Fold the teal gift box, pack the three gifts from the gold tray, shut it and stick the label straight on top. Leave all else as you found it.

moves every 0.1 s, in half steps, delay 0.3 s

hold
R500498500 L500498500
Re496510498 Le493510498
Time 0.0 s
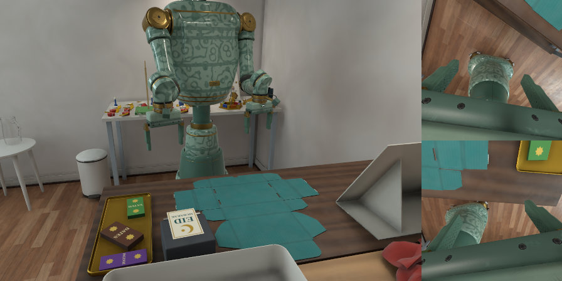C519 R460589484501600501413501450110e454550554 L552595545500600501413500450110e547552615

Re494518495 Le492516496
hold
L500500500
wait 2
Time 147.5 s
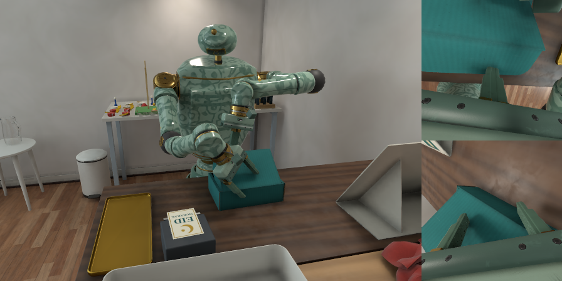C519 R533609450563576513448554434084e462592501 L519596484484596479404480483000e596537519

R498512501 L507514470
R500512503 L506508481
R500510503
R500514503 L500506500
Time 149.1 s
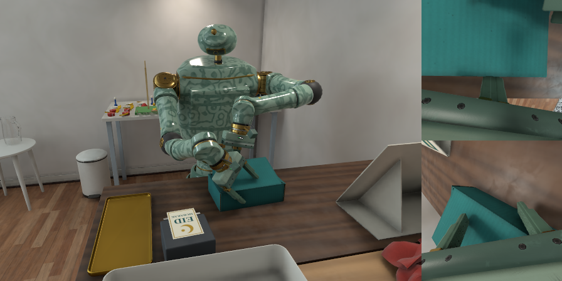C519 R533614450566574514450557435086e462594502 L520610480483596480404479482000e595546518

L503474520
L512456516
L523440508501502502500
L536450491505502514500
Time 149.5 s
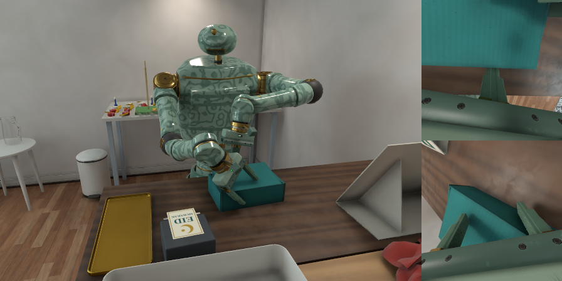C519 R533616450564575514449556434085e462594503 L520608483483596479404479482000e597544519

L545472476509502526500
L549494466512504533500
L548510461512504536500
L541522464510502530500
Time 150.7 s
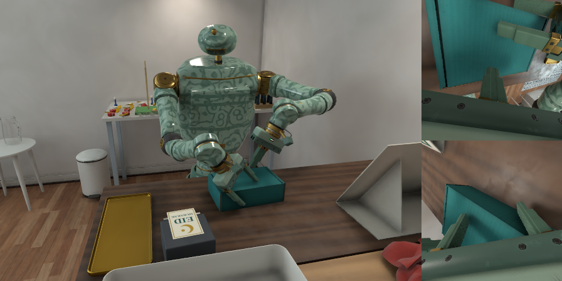C519 R533615450563576514449554434084e463593502 L537606475451586489416450481000e615558531

R503466490 L498514501
R501482494
hold
hold
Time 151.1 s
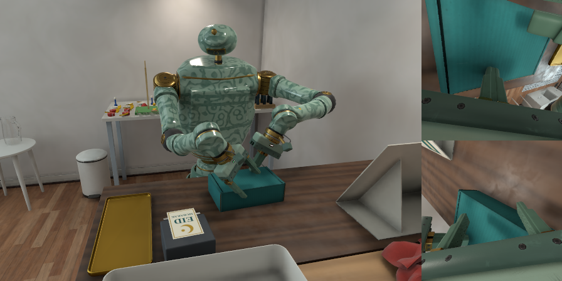C519 R533606447563577513448554433084e465587498 L537611475451586489416450481000e615560531

hold
R489492498500500500460 L507490502500500500521
R476482495498500501460 L516474505500500500529
R459474488491496504460 L528454504499500496500
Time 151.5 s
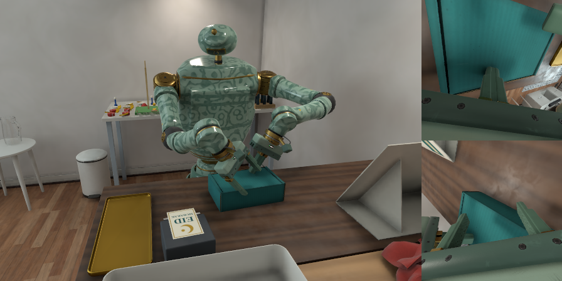C519 R534605446563577513448554433084e465586498 L537611475451587489416450481000e615560531

R445472486480490510483 L536444501500498490500
R431480482466484518500 L545448486500494477500
R424488479455478526500 L548460471501492464500
R423496478448476531500 L546472458502490456500
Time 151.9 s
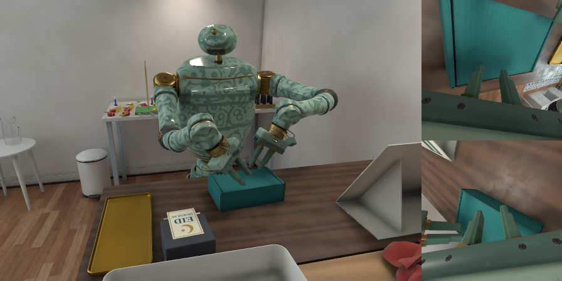C519 R525600444560580509449547428027e460585496 L542603476454588488414453481029e618554533

R424498479444474532500e463524510 L542480456502490453500
R426496478441472532500 L532486463500492460500
R426494478442472533500 L522490476498494474500
R426492478442474533500
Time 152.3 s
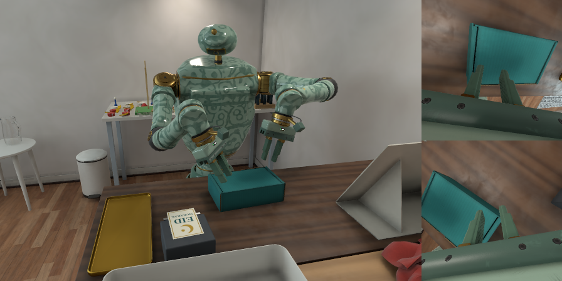C519 R509599439543589485458505409027e450588497 L552596468482598488406480474029e611542527

R428492477442474533500 L503498498499500496500
R428490477444474532500
R429490478443474530500
R436488481444474529500
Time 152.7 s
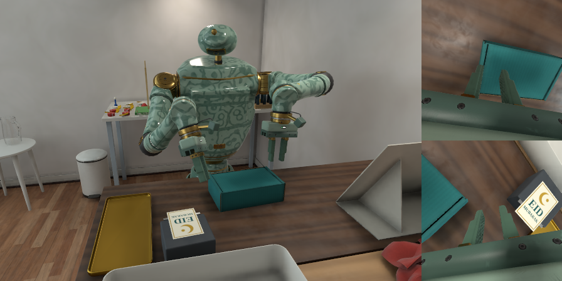C519 R493597433528584453482457412027e439594502 L556595465494599487404491472029e607538525

R442488483450476527500e431516544
R458490487463484520500
R472494493475490514500
R488498497
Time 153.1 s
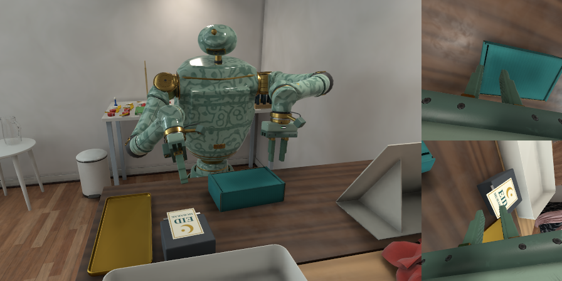C519 R479595429524565428510424436027e423599511 L555595465494599487404491472029e607538525

R497498500497498502500
hold
hold
R502512496489500496500
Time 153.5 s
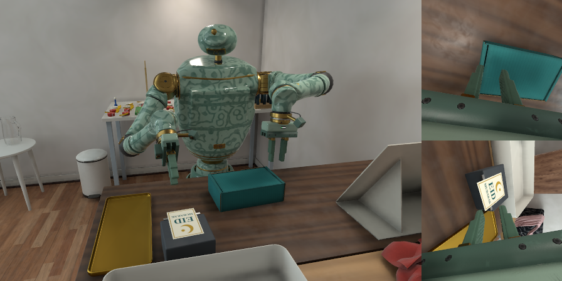C519 R476594427524557422517418445027e418599514 L555595465494599487404491472029e607538525

R504526489477500492500
R508540481463500488500
R510548477452500486500
R512550476452500486500
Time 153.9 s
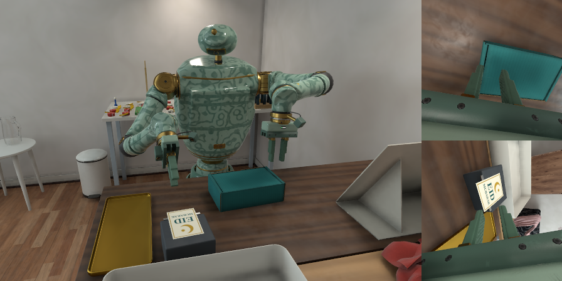C519 R476597426526550417515414452027e417602517 L555595465494599487404491472029e607538525

R514544475459500488500
R514530469475500494500
R515520466489498498500
R510510470
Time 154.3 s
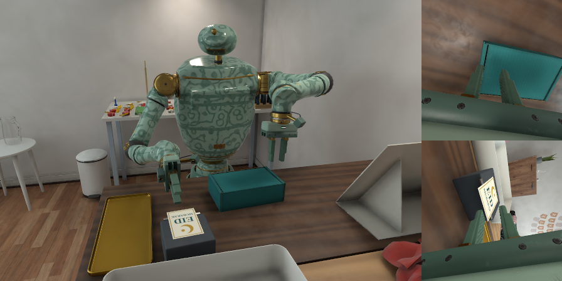C519 R479607420529519406505402482027e421612528 L555595465494599487404491472029e607538525

R506506481499500498497
R503502490
R500498497500500500497
hold
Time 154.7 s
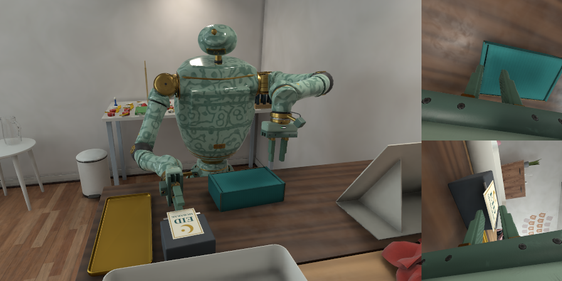C519 R481610414530514406504401487024e426612526 L555595465495599487404491472029e607538525

R498498501500502500497
hold
R501500502500500500497
hold
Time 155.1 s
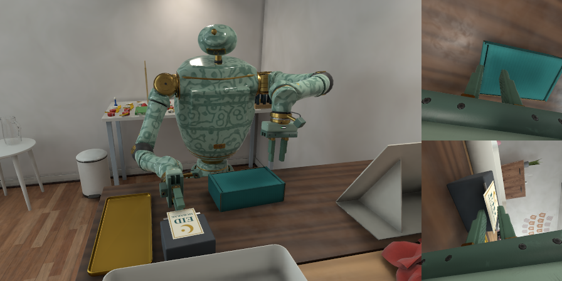C519 R481610413529514405504401487018e426612526 L555595465494599487404491472029e607538525

R500498500500500500497
hold
R498498501500500500497
R500500503
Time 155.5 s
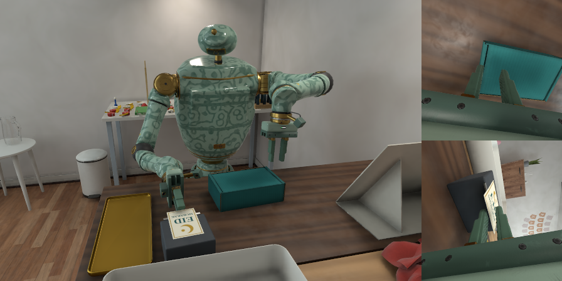C519 R481610413529514405504401487012e427612526 L555595465494599487404491472029e607538525

R501500502500500500497
hold
hold
hold
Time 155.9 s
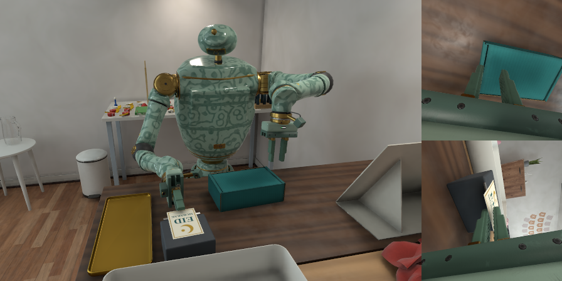C519 R481610413529514405504401487001e427612526 L555595465494599487404491472029e607538525

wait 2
R498494501
R500488503
R499478506
R498466507
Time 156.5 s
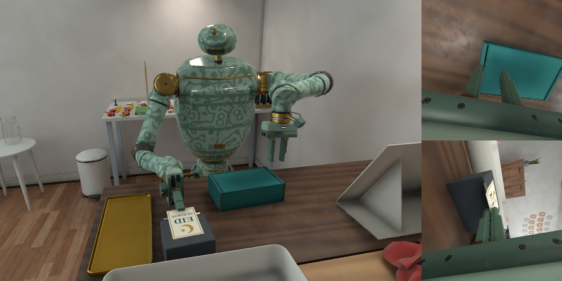C519 R481610413529514405504401487001e426612526 L555595465494599487404491472029e607538525

R497452510
R497444510
R496448511
R497458510
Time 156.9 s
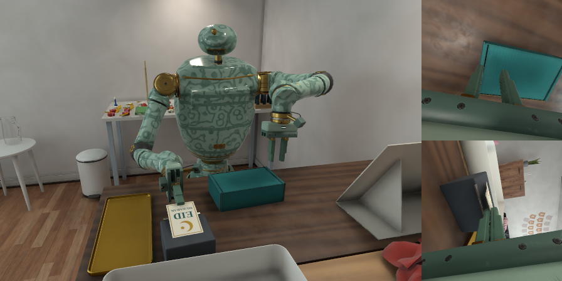C519 R481603415529514405504401487000e424611524 L555595465494599487404491472029e607538525

R498476507
hold
R501498502
hold
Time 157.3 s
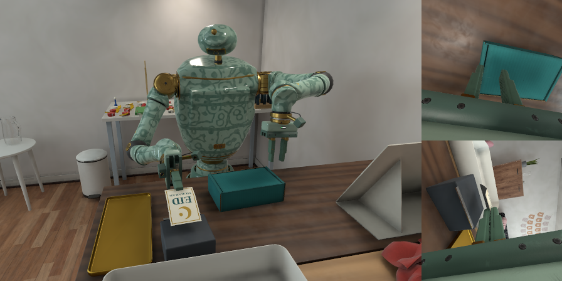C519 R480595416529514405504401487000e421608523 L555595465494599487404491472029e607538525

R501498504
R503498518
R506500535
R512500563
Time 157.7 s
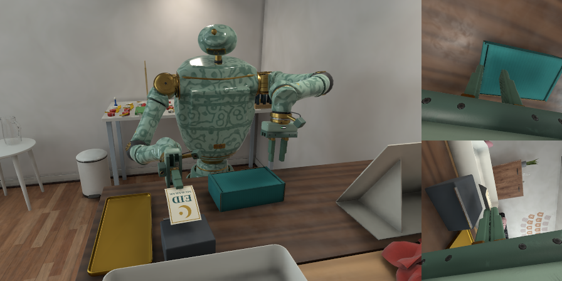C519 R480595417529514405504401487000e421609523 L555595465494599487404491472029e607538525

R519498588
R525498604
R532500609
R545502604
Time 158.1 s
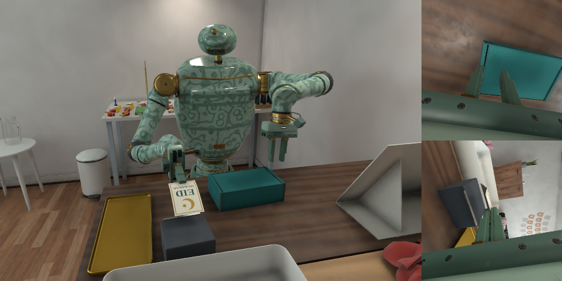C519 R483595430530514405504401487000e421613531 L555595465494599487404491472029e607538525

R560502593
R579504578
R593508570 L497500500
R597510562 L480504493500500497500
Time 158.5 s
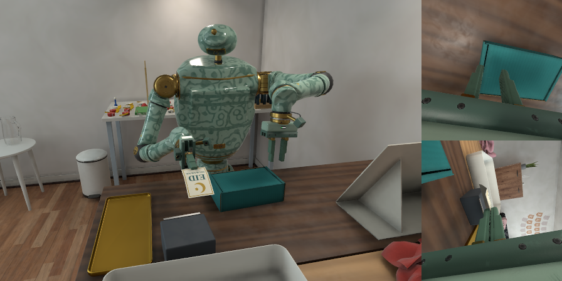C519 R492595452529514405504401487000e427620545 L555595465494599487404491472029e607538525

R594512559 L456508485502500496500
R580518547 L436514478501498494500
R568526537500500500500 L424516475501498494500
R549532526 L418516471502500493500
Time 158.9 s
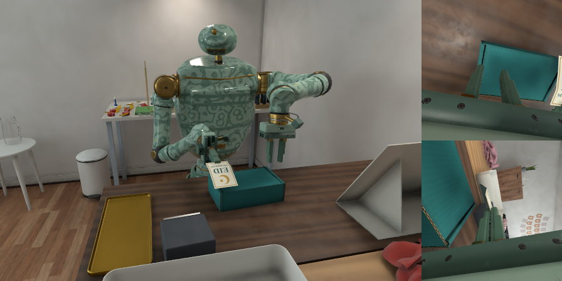C519 R511597466529514405504401487000e445625554 L551596463496599488404493472029e602539522

R530534517 L420520470501500492500
R513532510 L435532476
R502526509 L455544484498498497500
R500520507 L478548491499498498500
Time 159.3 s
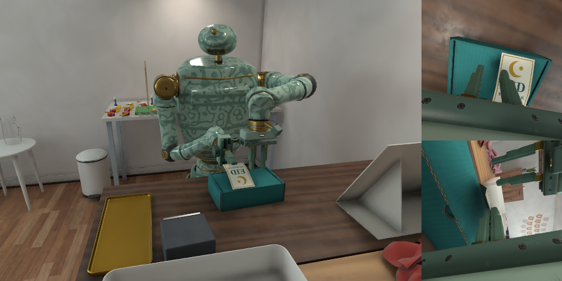C519 R522603472529514405504401487000e452626560 L535601456501600491404499471029e582541515

R499514506 L493544498
L500532500
L500522500
hold
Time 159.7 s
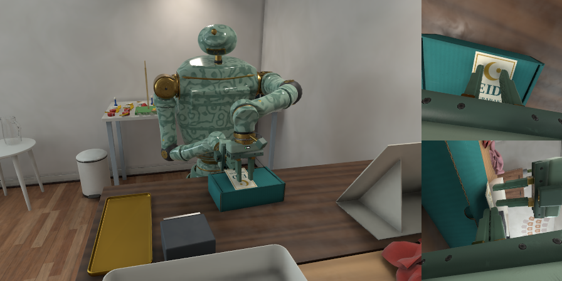C519 R523608473529514405504401487000e450626562 L529610454503600491405500470029e574547513

L500512500
hold
hold
R500496500500500500510
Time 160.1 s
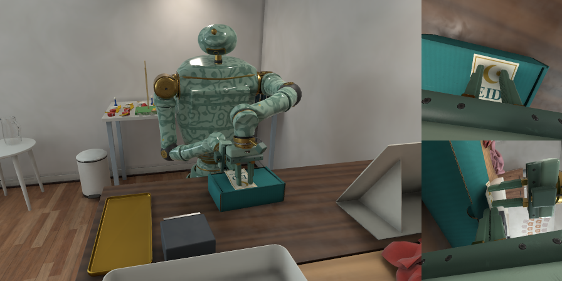C519 R523608473529514405504401487001e450626562 L529612454503599490405500470029e574548513

R500492500
R500494500
R500496503
R494498509
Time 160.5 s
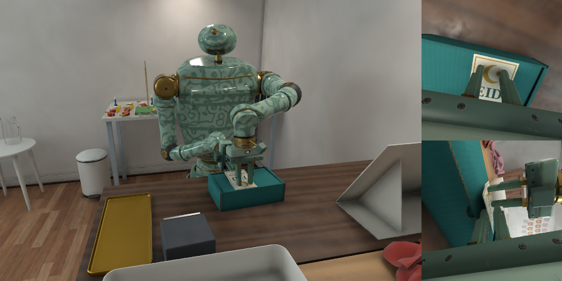C519 R523608473529514405504401487011e450626562 L529612454503599490405500470029e574548513

R489498518
R479498526
R468498524500500500505
R445494504
